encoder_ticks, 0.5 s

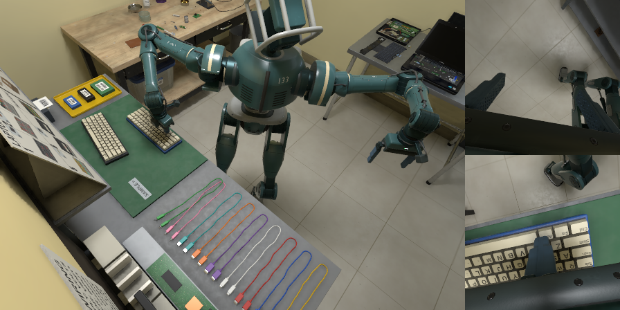R joints 82 119 -108 138 -98 77 54, 157 -405 854, -14 9 -99, 57 82 0, 0. L joints 33 101 -16 109 105 -103 16, 321 473 1068, 0 0 -100, 0 -100 0, 110. Torso joints 374. Base. Camera 976 -53 1825, -60 -3 -80, -14 99 8
2982,3399,825,3616,936,2922,2661,0,2422,3199,1863,3290,3240,879,2232,110,374,0,0,2048

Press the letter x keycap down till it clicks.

3026,3417,912,3629,1012,3026,2656,40,2421,3197,1867,3289,3240,876,2232,110,373,0,0,2048
